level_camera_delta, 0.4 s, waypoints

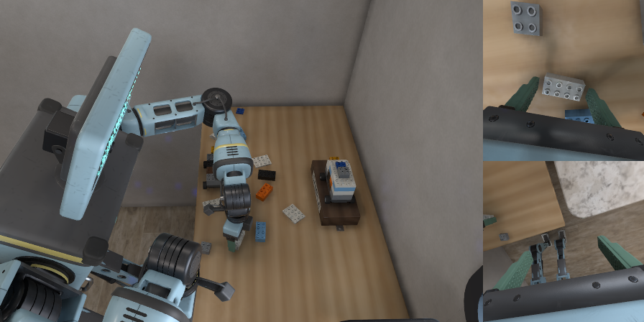R -107 771 295, 0 100 0, -6 0 -100, 110. L -12 1040 620, -1 100 0, 34 0 94, 79. Base. Camera 1066, 0 74 67, 100 0 0

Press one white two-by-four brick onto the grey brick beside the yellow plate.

R500500500 L500507500500501500460
